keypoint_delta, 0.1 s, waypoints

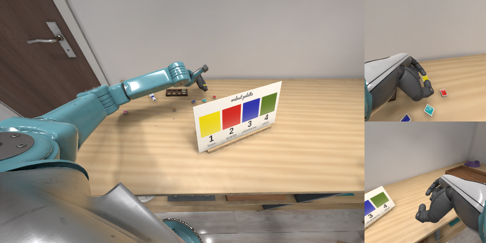R 549 152 84, -54 68 50, 68 0 73, 18, tips 16 24 107, 17 70 108, 6 44 74. L 119 348 534, 68 73 9, 9 3 -100, 7, tips 18 -31 106, 18 -61 108, 6 -44 69. Base. Head 34 49. Camera 1198, 0 75 66, 100 0 0

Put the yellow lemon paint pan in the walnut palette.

R499499500498502498505502504t500499499i500500500m500500500 L445499510499500495502500486t500499499i500503499m500500500 B500500500 E497500
